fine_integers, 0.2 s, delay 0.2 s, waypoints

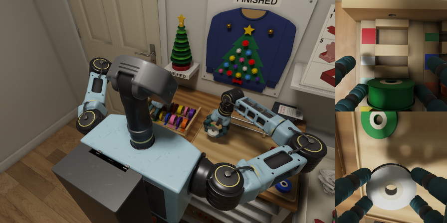R 449 -92 90, -1 24 -97, 2 -97 -24, 41, tips 19 -29 130, 19 29 131, -19 30 131, -19 -29 131. L 461 257 55, -2 38 -92, 100 4 0, 77, tips 19 46 131, 19 -47 131, -19 -36 131, -19 36 132. Base. Camera -216 -259 802, 63 40 -66, 51 -86 -4
44883,-9160,9008,-28953,-364,55,4148,1882,-2863,13037,1857,2905,13071,-1857,2963,13100,-1857,-2939,13106,46123,25660,5498,-19660,-20380,-3897,7682,1857,4644,13126,1857,-4657,13093,-1857,-3573,13143,-1857,3580,13155,0,0,0

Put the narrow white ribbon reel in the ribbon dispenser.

46476,1432,12096,-25349,-343,59,2757,1885,-1721,12795,1857,897,12472,-1857,943,12501,-1857,-844,12512,46155,25649,5407,-19670,-20377,-3885,7793,1857,4678,13122,1857,-4748,13066,-1857,-4531,13140,-1857,4510,13153,21,15,-1
